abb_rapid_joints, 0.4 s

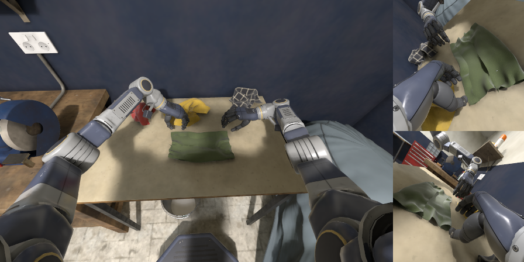R joints 23 65 -39 8 106 -100 -113, 591 -184 846, 0 60 -80, 1 80 60, 43, tips 15 18 124, 21 76 125, 4 77 125, -12 77 122, -28 79 109. L joints 16 69 -66 44 93 -77 -71, 599 59 854, 0 0 -100, -1 100 0, 38, tips 15 -20 124, 21 -73 125, 4 -73 125, -13 -74 121, -27 -76 109. Torso joints 546. Base. Head -3 50. Camera 113 -4 1403, 64 -4 -77, -5 -100 0
T_ROB_R: MoveAbsJ [22.6,65.1,-38.6,8.0,105.8,-99.9,-112.6], vmax, fine, tool0;
T_ROB_R: g_MoveTo 43.5;
T_ROB_R: Set_thumb [15.1,17.9,124.1];
T_ROB_R: Set_index [21.0,76.1,125.5];
T_ROB_R: Set_middle [4.1,76.6,125.2];
T_ROB_R: Set_ring [-12.3,76.5,121.9];
T_ROB_R: Set_little [-27.8,78.9,109.1];
T_ROB_L: MoveAbsJ [16.4,68.7,-65.5,44.2,92.6,-76.5,-70.7], vmax, fine, tool0;
T_ROB_L: g_MoveTo 37.8;
T_ROB_L: Set_thumb [15.1,-20.3,124.0];
T_ROB_L: Set_index [20.9,-73.3,125.3];
T_ROB_L: Set_middle [4.1,-73.0,125.3];
T_ROB_L: Set_ring [-12.7,-73.7,121.4];
T_ROB_L: Set_little [-27.3,-76.0,109.3];
Set_torso [546.0];
Set_base [0.0,0.0,0.0];
Set_head [-3.1,49.9];

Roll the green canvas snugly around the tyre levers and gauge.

T_ROB_R: MoveAbsJ [33.7,52.2,-42.1,35.2,107.1,-85.9,-98.2], vmax, fine, tool0;
T_ROB_R: g_MoveTo 43.4;
T_ROB_R: Set_thumb [15.2,17.6,124.1];
T_ROB_R: Set_middle [4.1,76.7,125.2];
T_ROB_R: Set_ring [-12.3,76.6,121.9];
T_ROB_R: Set_little [-27.8,79.0,109.0];
T_ROB_L: MoveAbsJ [16.4,68.9,-65.5,44.3,92.6,-76.6,-70.6], vmax, fine, tool0;
T_ROB_L: g_MoveTo 38.2;
T_ROB_L: Set_thumb [14.6,-20.1,123.8];
T_ROB_L: Set_index [20.9,-73.8,125.2];
T_ROB_L: Set_ring [-12.7,-73.5,121.4];
T_ROB_L: Set_little [-27.2,-75.9,109.3];
Set_torso [544.2];
Set_base [0.2,0.0,0.0];
